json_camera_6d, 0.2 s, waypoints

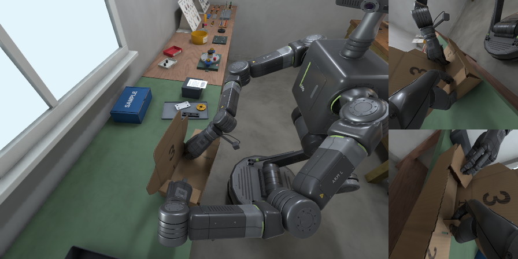R -13 111 785, -38 37 85, -63 57 -53, 0, tips 14 42 120, 18 54 124, 7 53 122, -10 43 56, -22 41 51. L -54 248 609, -27 56 78, -30 72 -62, 34, tips 16 -49 119, 21 -98 126, 7 -99 125, -10 -40 66, -21 -39 60. Base. Camera 1489, 0 -67 -74
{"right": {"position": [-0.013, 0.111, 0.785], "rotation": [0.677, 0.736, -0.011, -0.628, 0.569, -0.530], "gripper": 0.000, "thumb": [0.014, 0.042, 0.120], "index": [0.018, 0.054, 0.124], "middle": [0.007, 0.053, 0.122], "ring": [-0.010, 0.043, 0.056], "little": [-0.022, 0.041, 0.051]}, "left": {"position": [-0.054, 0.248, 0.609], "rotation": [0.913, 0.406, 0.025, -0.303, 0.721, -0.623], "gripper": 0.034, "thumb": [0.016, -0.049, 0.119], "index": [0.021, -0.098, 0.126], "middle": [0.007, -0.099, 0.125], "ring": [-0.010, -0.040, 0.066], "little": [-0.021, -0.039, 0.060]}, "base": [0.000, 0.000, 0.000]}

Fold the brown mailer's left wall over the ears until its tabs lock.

{"right": {"position": [-0.013, 0.116, 0.795], "rotation": [0.681, 0.732, -0.017, -0.631, 0.575, -0.520], "gripper": 0.000, "thumb": [0.020, 0.073, 0.103], "index": [0.020, 0.037, 0.115], "middle": [0.005, 0.038, 0.114], "ring": [-0.010, 0.043, 0.056], "little": [-0.021, 0.041, 0.051]}, "left": {"position": [-0.052, 0.252, 0.618], "rotation": [0.916, 0.399, -0.035, -0.308, 0.646, -0.699], "gripper": 0.019, "thumb": [0.021, -0.061, 0.113], "index": [0.024, -0.096, 0.126], "middle": [0.006, -0.099, 0.125], "ring": [-0.010, -0.041, 0.065], "little": [-0.021, -0.039, 0.060]}, "base": [0.000, 0.000, 0.000]}
